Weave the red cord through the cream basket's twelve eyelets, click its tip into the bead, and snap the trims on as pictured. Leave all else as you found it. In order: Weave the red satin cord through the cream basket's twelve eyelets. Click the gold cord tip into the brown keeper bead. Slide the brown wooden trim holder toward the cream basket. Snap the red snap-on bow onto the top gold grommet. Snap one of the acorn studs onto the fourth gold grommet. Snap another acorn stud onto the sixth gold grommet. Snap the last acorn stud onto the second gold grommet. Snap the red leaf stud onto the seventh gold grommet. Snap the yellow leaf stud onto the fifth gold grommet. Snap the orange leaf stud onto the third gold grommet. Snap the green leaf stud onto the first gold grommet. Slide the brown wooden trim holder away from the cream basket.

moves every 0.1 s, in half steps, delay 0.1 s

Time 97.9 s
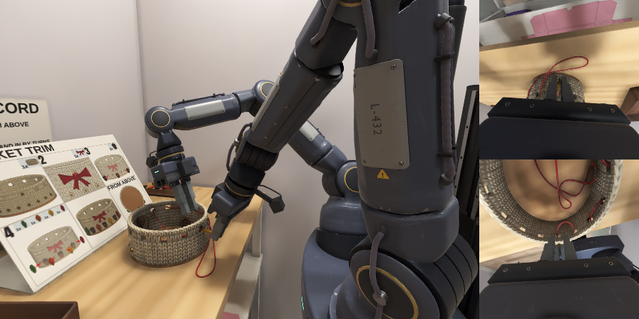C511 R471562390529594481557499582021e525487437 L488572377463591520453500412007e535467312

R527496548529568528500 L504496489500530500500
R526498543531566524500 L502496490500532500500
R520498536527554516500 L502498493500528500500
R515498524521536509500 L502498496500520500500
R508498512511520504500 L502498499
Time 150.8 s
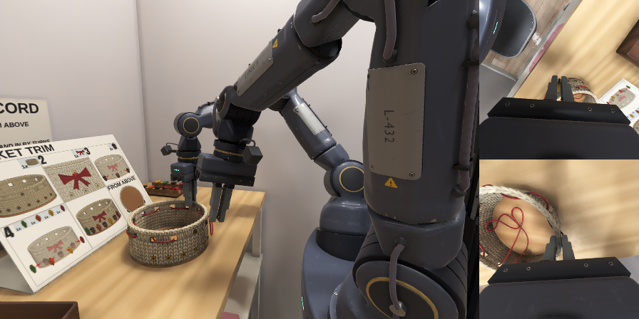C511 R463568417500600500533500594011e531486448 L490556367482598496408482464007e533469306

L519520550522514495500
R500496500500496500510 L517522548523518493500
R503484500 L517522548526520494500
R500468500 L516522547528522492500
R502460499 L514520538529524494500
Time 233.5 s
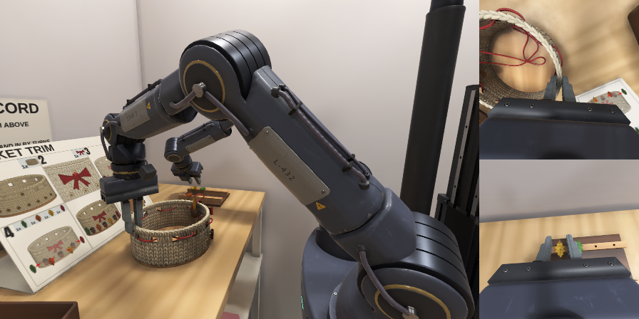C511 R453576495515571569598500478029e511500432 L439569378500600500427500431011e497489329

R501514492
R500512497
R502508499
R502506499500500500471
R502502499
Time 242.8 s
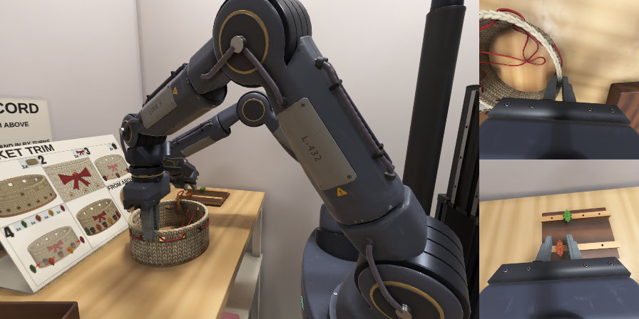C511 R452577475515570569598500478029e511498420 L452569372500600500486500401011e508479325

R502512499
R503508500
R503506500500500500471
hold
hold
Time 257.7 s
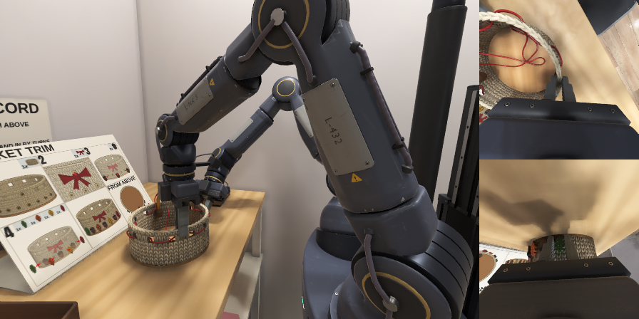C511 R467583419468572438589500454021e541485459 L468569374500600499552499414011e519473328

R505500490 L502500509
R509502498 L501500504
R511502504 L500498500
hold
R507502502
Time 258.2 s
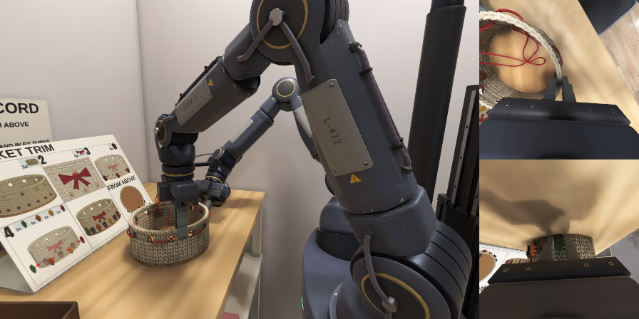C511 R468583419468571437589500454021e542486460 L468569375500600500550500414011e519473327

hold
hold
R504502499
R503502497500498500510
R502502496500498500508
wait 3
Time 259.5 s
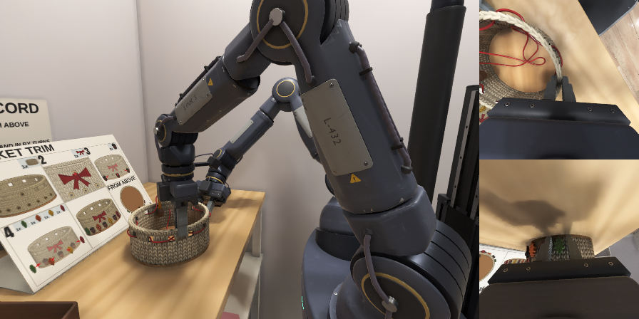C511 R469583420468571437589500455029e542485460 L468569375500600500550500414011e519473327

R517492530502502499500
R516486541509514495500
R518480553515530490500
R523476577524550482500
R530478600529564475500 L500498497
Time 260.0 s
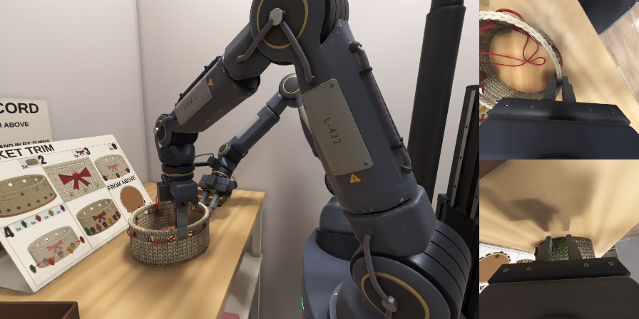C511 R473580431463577447582499442029e552479456 L468569375500600500550500414011e519473327

R533480611528570468500 L495498497500508500500
R532486612524572464500 L486498493500518500500
R532488612522572461500 L477498491502534499500
R533490613518572459500e468494459 L467498489500546500500
R533492616511572457500e443506467 L457498489501556502500
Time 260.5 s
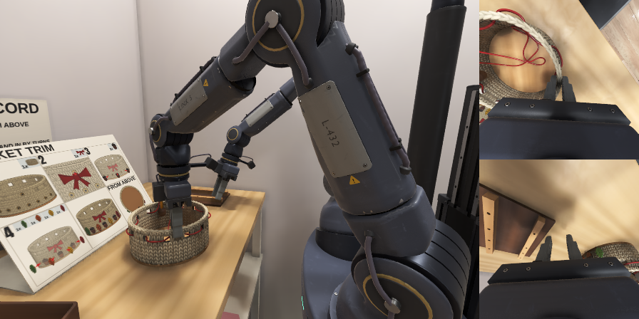C511 R481576460471595489531499405029e555472444 L464569373500600500534500406011e515475326

R532496612505570456500 L450498490501564502500
R528502592502558465500 L445498494500570500500
R520508564499542474500 L443498504500574500500
R513506537500524484500 L436498517500586500500
L434498530500594500500
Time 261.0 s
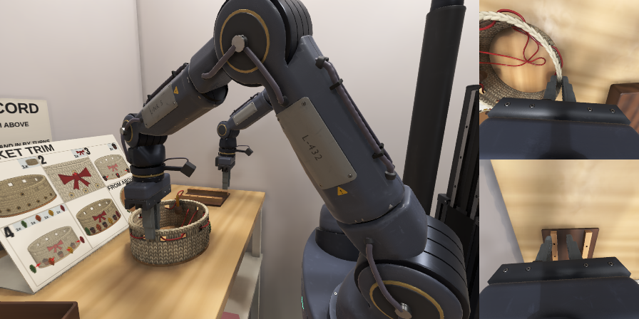C511 R487577484499600500479499402029e541478443 L449569373500600500471500404011e504483326

L438498542501596502500
L446498551501598502500
L460498555501588502500
L474498556500580500500
L487498556501574502500
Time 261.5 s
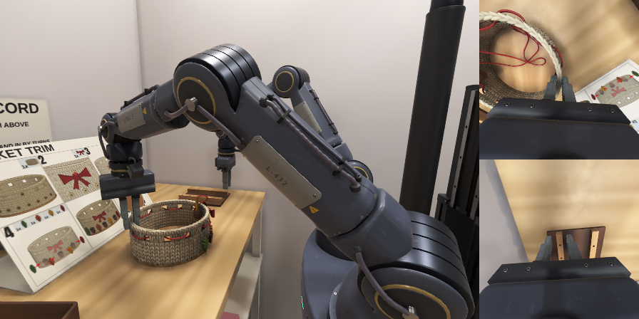C511 R487577484500600500478500402029e541478443 L435569385500600500408500460011e492496335

L496498551501566502500
L499498545500558500500
L501498541500550500500
L500498531501538502500
L501498520501526502515
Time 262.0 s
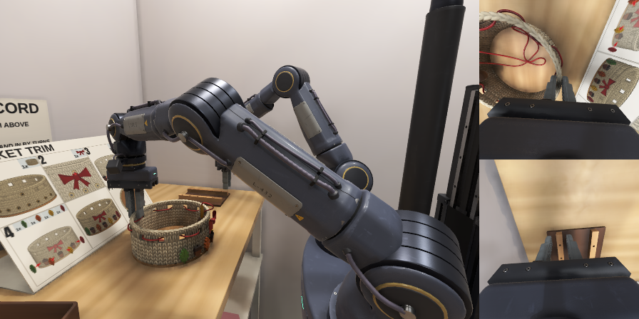C511 R487577484500600500478500402029e541478443 L433569398500600500401500514011e489503344

hold
L500498500
hold
L502498499500500500500
hold
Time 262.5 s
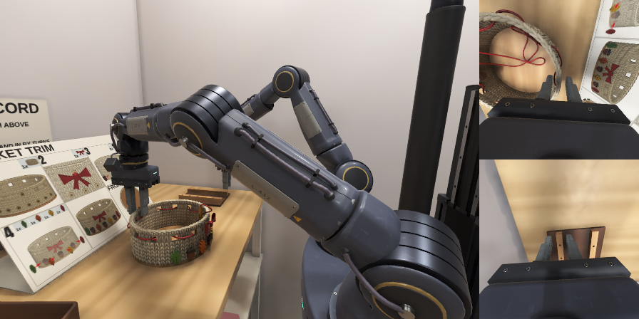C511 R487577484500600500478500402029e541478443 L433569400500600500402500522026e489504345

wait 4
R500496497 L502498496
hold
hold
hold
R503506497 L503484497
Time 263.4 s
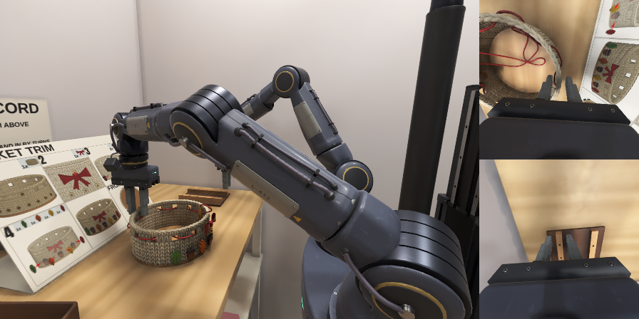C511 R487577484500600500478500402029e541477443 L433568400500600500402500522026e489504345

R503514497 L503464495
R504522499 L512442477501496502500
R504524499 L521434453503490500500
R506522498 L535442423507482499500
R504516499501500502471 L543462406507478499500
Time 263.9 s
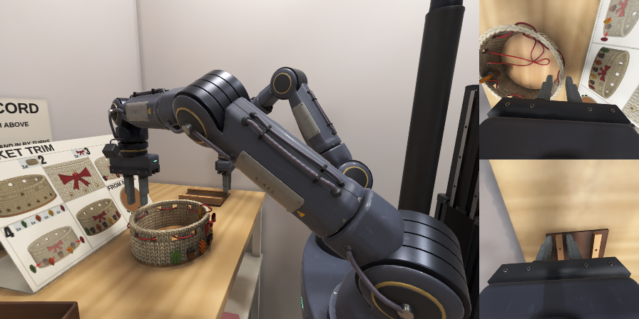C511 R488582484500600500478500402029e538479444 L436557393500600502402499517026e494494335

L547472395507476499500
R499500498 L549476393507474499500
R491498502 L549478393509474498500
R481498508504500499500 L549480391507474499500
R466496513509500498500 L549482393507476499500
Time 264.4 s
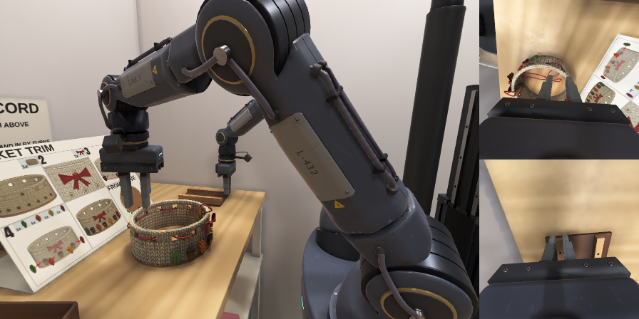C511 R487583485500600500478501402014e536480444 L448550366499600509400499494026e511478309

R453496519512500498500 L548482396507476499500
R444498524513500497500 L549482393507474499500
R441500529516500497500 L547484395506474500500
R429500534519500497500 L547486395507476502500
R420500539521500498500 L547488395507476502500
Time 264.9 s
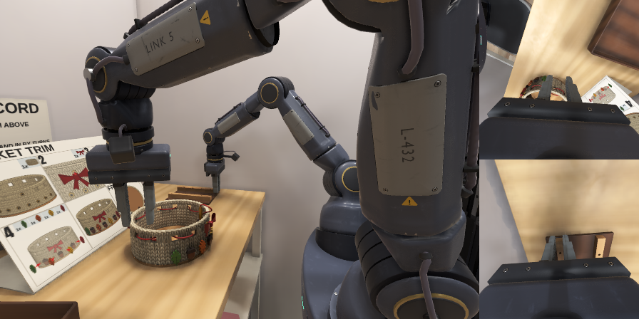C511 R473583490503599510479510403014e525489443 L461546338495599515404499471026e535471294

R416502540523502496500 L543490406506478500500
R416502540523502496500 L538494418506480500500
R426502536520500496500 L527500443503486500500
R433502533519500497500 L519500463501492502500
R444502529517502499500 L508500485500496500500
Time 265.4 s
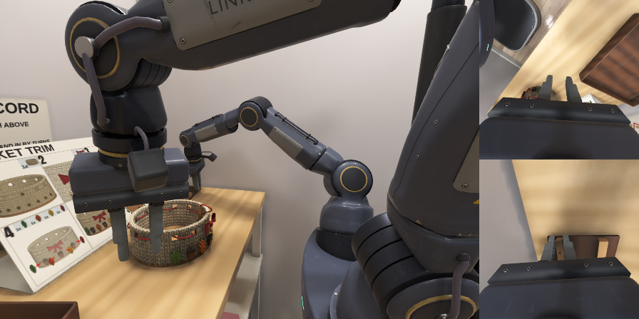C511 R452583500506596526480526406016e510507443 L470545317490598519411500455026e552469291

R450502524514502498500
R463502518512500498500
R475502513510500499500
hold
R498502504
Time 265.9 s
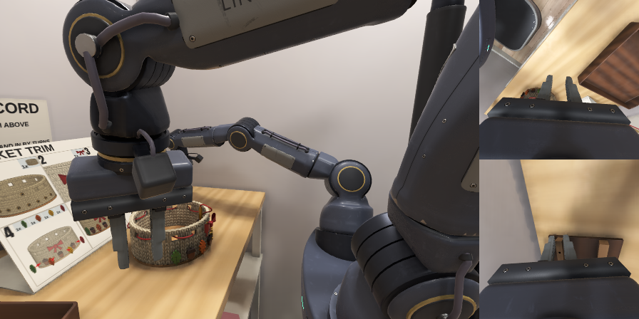C511 R441583504507594534481535408016e504520446 L471545316490598519411500454026e552469291

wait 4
L501498502
hold
L501500502
L501500502
hold
R503498500500500500500
hold
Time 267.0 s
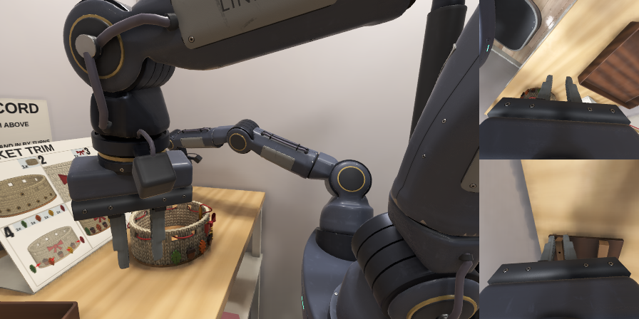C511 R441583504507594534481535408016e504520446 L471545316490598519411500454026e551469291

hold
hold
R503498500501500502512
hold
hold
R500500500502500499500
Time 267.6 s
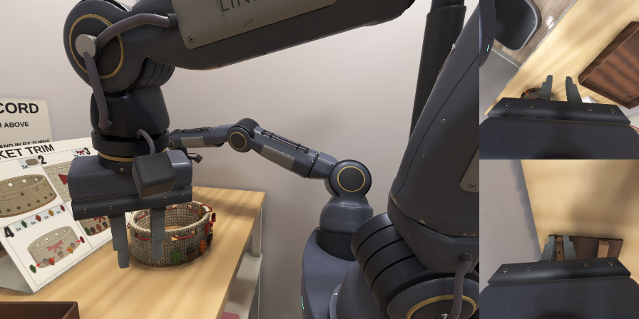C511 R441583504507594534481534408026e505519446 L471545316490598519411500454026e552469291

R502498499
R501488502502502499500
R503472503
R515448493500496503500
R533426477497486505500
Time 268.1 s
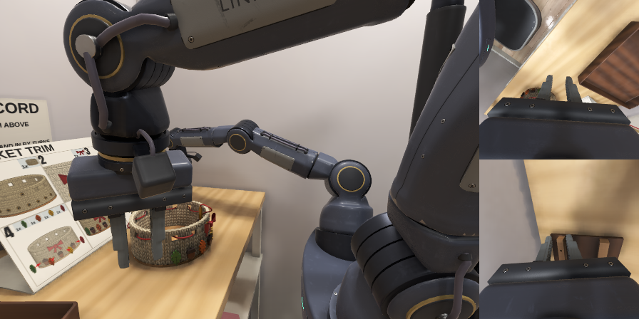C511 R441579505508594535481535409028e506516445 L471545316490598519411500454026e552469291

R551426462492478506500
R564444451490474506500
R576454444488470508500
R583458437487466506500
R588458434484464506500
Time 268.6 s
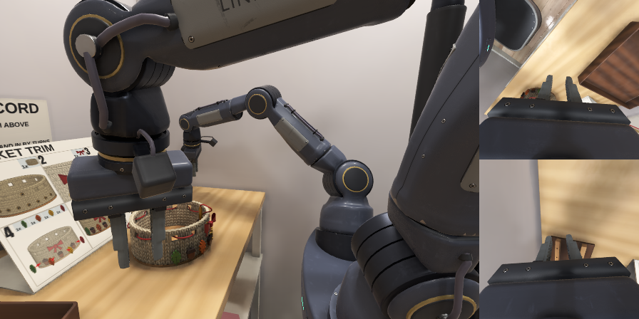C511 R457563493494596527500527404028e528484438 L471545316491598519411500454026e551469291

R589458432483464504500
R594458431483462504500
R591460431483462504500
R592460430481462503500
R594460428482462500500
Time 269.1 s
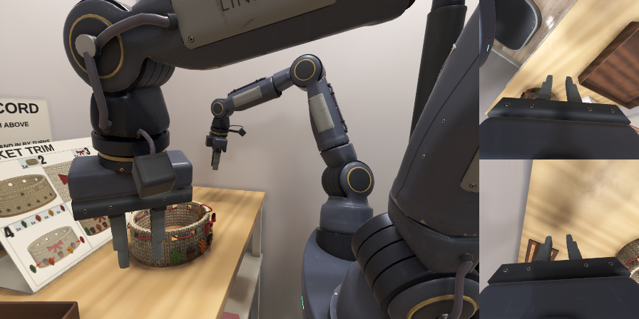C511 R480553475482598509533514407028e562469441 L471545316491598519411500454026e551469291

R591464434482466500500
R582470439483468499500
R570478449485474497500
R547488466489482496500
R529496481495490497500
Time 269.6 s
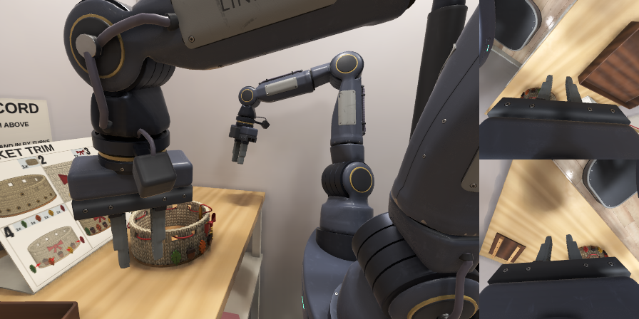C511 R501545459482598490558502418028e586469446 L471545316490598519411500454026e551469291

R512498492
hold
hold
hold
hold
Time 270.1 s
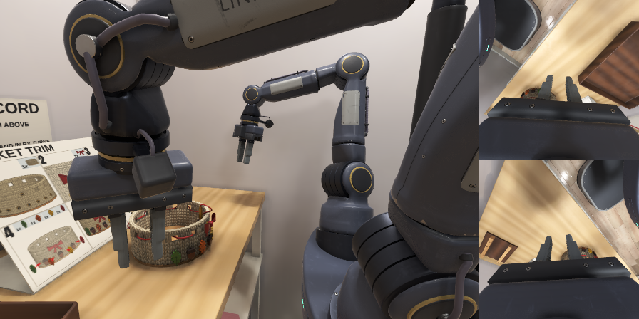C511 R503545458484598488560500420028e587469446 L471545316490598519411500454026e551469291

hold
R503500500
hold
hold
hold
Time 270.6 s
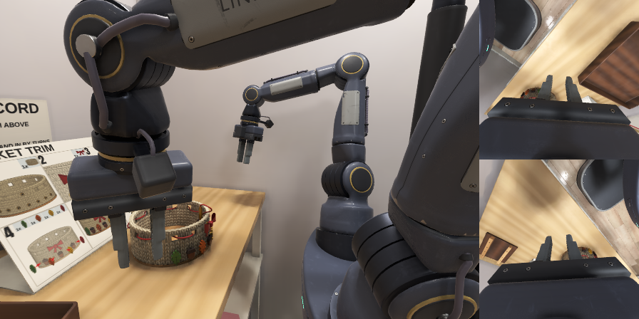C511 R503545458484598488560500420028e586469446 L471545316490598519411500454026e551469291

hold
hold
hold
hold
hold
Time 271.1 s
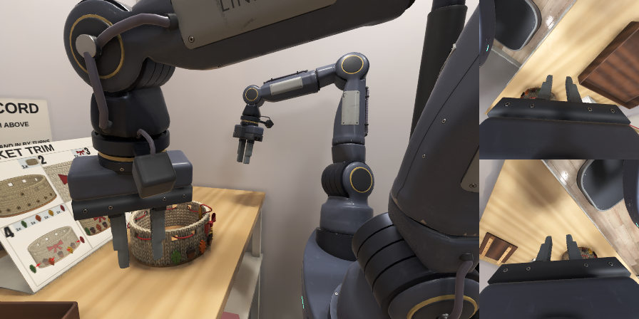C511 R503545458484598488560500420028e586469446 L471545316490598519411500454026e551469291

done
